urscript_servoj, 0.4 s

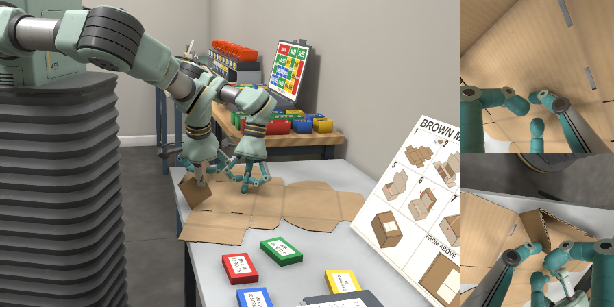R joints 93 26 -121 100 109 -48 -9, 475 -49 68, -1 34 -94, 0 94 34, 10, tips 0 0 147, 17 10 108, -16 10 108. L joints 64 15 -73 58 109 -96 -22, 568 65 10, -12 -26 -96, -3 97 -25, 13, tips 0 -6 142, 17 -10 109, -16 -9 108. Torso joints 363. Base. Camera 703 -1127 478, -14 95 -29, 99 15 2
servoj([1.6223, 0.4490, -2.1112, 1.7378, 1.9094, -0.8438, -0.1649]) # right
rq_move(238) # right
set_thumb([0.000, 0.000, 0.147]) # right
set_index([0.017, 0.010, 0.108]) # right
set_middle([-0.016, 0.010, 0.108]) # right
servoj([1.1194, 0.2615, -1.2801, 1.0065, 1.9052, -1.6786, -0.3835]) # left
rq_move(231) # left
set_thumb([0.000, -0.006, 0.142]) # left
set_index([0.017, -0.010, 0.109]) # left
set_middle([-0.016, -0.009, 0.108]) # left
set_torso([0.363])
set_base([0.000, 0.000, 0.0000])

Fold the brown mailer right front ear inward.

servoj([1.5980, 0.4006, -2.1570, 1.7904, 1.7917, -0.7764, -0.0400]) # right
rq_move(236) # right
set_thumb([0.000, 0.001, 0.146]) # right
servoj([1.0999, 0.2387, -1.2951, 0.9587, 1.8866, -1.6768, -0.4010]) # left
rq_move(195) # left
set_thumb([0.000, 0.036, 0.157]) # left
set_torso([0.362])
set_base([0.000, 0.000, 0.0004])
